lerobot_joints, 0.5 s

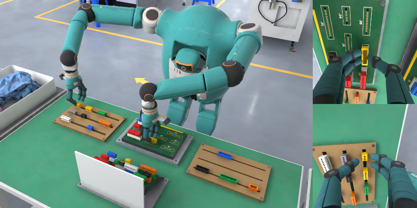R joints 68 90 -75 98 95 -70 -157, 417 -455 52, -5 0 -100, -100 0 5, 26, tips 0 -22 145, 12 21 147, -12 21 146. L joints 98 26 -86 71 -84 78 64, 501 -8 61, -7 1 -100, 100 0 -7, 9, tips 0 13 145, 12 -14 146, -12 -13 147. Torso joints 467. Base. Camera 1302 399 880, -73 -35 -58, -44 90 2
{"right_j1.pos": 68.3, "right_j2.pos": 90.3, "right_j3.pos": -74.6, "right_j4.pos": 97.8, "right_j5.pos": 95.4, "right_j6.pos": -70.0, "right_j7.pos": -157.0, "right_grip.pos": 20, "right_thumb_x.pos": 0.0, "right_thumb_y.pos": -21.7, "right_thumb_z.pos": 145.3, "right_index_x.pos": 11.5, "right_index_y.pos": 20.9, "right_index_z.pos": 146.8, "right_middle_x.pos": -11.5, "right_middle_y.pos": 20.9, "right_middle_z.pos": 146.5, "left_j1.pos": 98.2, "left_j2.pos": 25.9, "left_j3.pos": -86.4, "left_j4.pos": 70.9, "left_j5.pos": -84.0, "left_j6.pos": 78.4, "left_j7.pos": 64.1, "left_grip.pos": 7, "left_thumb_x.pos": 0.0, "left_thumb_y.pos": 13.4, "left_thumb_z.pos": 145.3, "left_index_x.pos": 11.5, "left_index_y.pos": -13.8, "left_index_z.pos": 146.2, "left_middle_x.pos": -11.5, "left_middle_y.pos": -12.5, "left_middle_z.pos": 147.3, "t1.pos": 467.3, "forward.pos": 0.0, "left.pos": 0.0, "turn_left.pos": 0.0}

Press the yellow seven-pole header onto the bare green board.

{"right_j1.pos": 67.6, "right_j2.pos": 89.9, "right_j3.pos": -74.8, "right_j4.pos": 97.3, "right_j5.pos": 95.0, "right_j6.pos": -69.2, "right_j7.pos": -157.1, "right_grip.pos": 20, "right_thumb_x.pos": 0.0, "right_thumb_y.pos": -21.7, "right_thumb_z.pos": 145.3, "right_index_x.pos": 11.5, "right_index_y.pos": 20.8, "right_index_z.pos": 146.8, "right_middle_x.pos": -11.5, "right_middle_y.pos": 21.0, "right_middle_z.pos": 147.0, "left_j1.pos": 97.5, "left_j2.pos": 25.7, "left_j3.pos": -86.6, "left_j4.pos": 71.0, "left_j5.pos": -84.5, "left_j6.pos": 77.7, "left_j7.pos": 61.6, "left_grip.pos": 0, "left_thumb_x.pos": 0.0, "left_thumb_y.pos": -2.8, "left_thumb_z.pos": 138.2, "left_index_x.pos": 11.5, "left_index_y.pos": -1.7, "left_index_z.pos": 141.2, "left_middle_x.pos": -11.5, "left_middle_y.pos": 2.5, "left_middle_z.pos": 141.4, "t1.pos": 467.3, "forward.pos": 0.0, "left.pos": 0.0, "turn_left.pos": 0.0}
